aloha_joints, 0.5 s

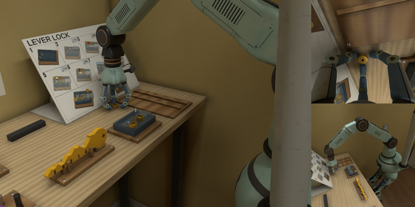R joints -5 45 78 0 50 -149, 582 51 15, 0 1 -100, -90 44 0, 36, tips 0 -26 146, 23 13 146, -23 13 147. Torso joints 278. Base. Camera -184 575 442, 66 -63 -42, -69 -72 0
[-0.082, 0.784, 1.355, -0.003, 0.866, -2.603, 0.26, 0.000, -0.026, 0.146, 0.023, 0.013, 0.146, -0.023, 0.013, 0.147, 0.278, 0.000, 0.000, 0.000]

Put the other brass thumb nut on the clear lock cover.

[-0.082, 0.780, 1.358, -0.002, 0.865, -2.604, 0.13, 0.000, -0.017, 0.144, 0.011, 0.007, 0.143, -0.011, 0.006, 0.143, 0.278, 0.000, 0.000, 0.000]
